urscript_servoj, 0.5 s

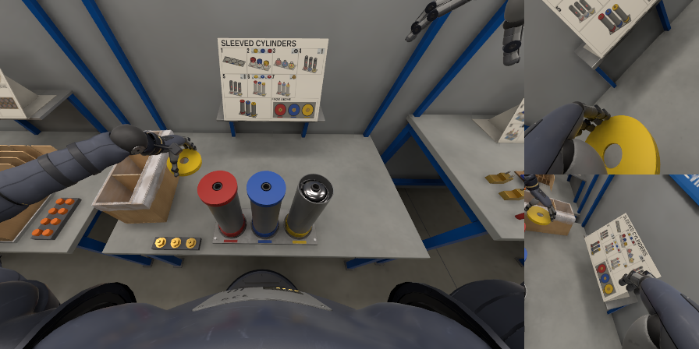R joints 129 67 -96 84 -62 87 159, 502 -360 1368, 0 0 -100, 70 71 0, 96, tips 15 -32 111, 21 124 112, 4 125 112, -12 126 109, -30 121 88. L joints 58 67 -70 113 53 -55 38, 532 280 1012, 0 0 -100, -97 24 0, 96, tips 15 17 121, 22 -109 123, 4 -110 124, -13 -106 122, -28 -102 104. Torso joints 805. Base. Head 0 55. Camera 123 0 1506, 57 0 -82, 0 -100 0
servoj([2.2558, 1.1623, -1.6747, 1.4738, -1.0799, 1.5210, 2.7818]) # right
rq_move(0) # right
set_thumb([0.015, -0.032, 0.111]) # right
set_index([0.021, 0.124, 0.112]) # right
set_middle([0.004, 0.125, 0.112]) # right
set_ring([-0.012, 0.126, 0.109]) # right
set_little([-0.030, 0.121, 0.088]) # right
servoj([1.0181, 1.1676, -1.2207, 1.9674, 0.9327, -0.9584, 0.6612]) # left
rq_move(0) # left
set_thumb([0.015, 0.017, 0.121]) # left
set_index([0.022, -0.109, 0.123]) # left
set_middle([0.004, -0.110, 0.124]) # left
set_ring([-0.013, -0.106, 0.122]) # left
set_little([-0.028, -0.102, 0.104]) # left
set_torso([0.805])
set_base([0.000, 0.000, 0.0000])
set_head([-0.0011, 0.9597])

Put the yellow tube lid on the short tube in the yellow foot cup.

servoj([2.2578, 1.1622, -1.6738, 1.4741, -1.0793, 1.5228, 2.7833]) # right
set_little([-0.029, 0.122, 0.088]) # right
servoj([1.2249, 1.1514, -1.1511, 2.1320, 1.1121, -1.2101, 0.6740]) # left
set_thumb([0.013, 0.008, 0.122]) # left
set_index([0.020, -0.101, 0.125]) # left
set_middle([0.005, -0.100, 0.125]) # left
set_ring([-0.012, -0.103, 0.123]) # left
